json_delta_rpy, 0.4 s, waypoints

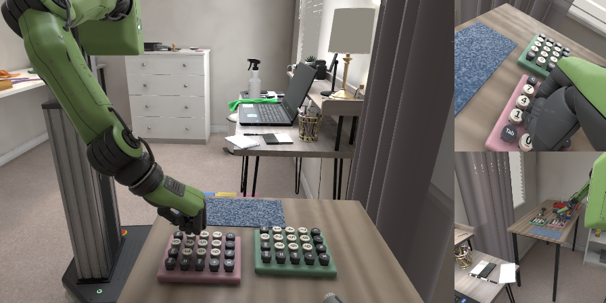R 297 -602 52, 2 17 -98, 100 -8 0, 0, tips 21 44 80, 17 48 125, 6 43 75, -10 40 67. Base. Camera 336 -1140 434, 7 93 -37, 100 -7 1

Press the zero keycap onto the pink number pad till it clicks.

{"arm": {"position": {"x": -24.5, "y": -14.0, "z": -8.5}, "rotation": {"roll": -2.5, "pitch": 0.2, "yaw": 0.7}, "thumb": {"thumb_x": 0.5, "thumb_y": 0.9, "thumb_z": 0.7}, "index": {"index_x": 0.4, "index_y": -0.1, "index_z": 0.2}, "middle": {"middle_x": 0.0, "middle_y": 0.0, "middle_z": -0.1}, "ring": {"ring_x": 0.1, "ring_y": -0.2, "ring_z": 0.1}}, "base": {"forward": 0.1, "left": 0.0, "turn_left": 0.0}}
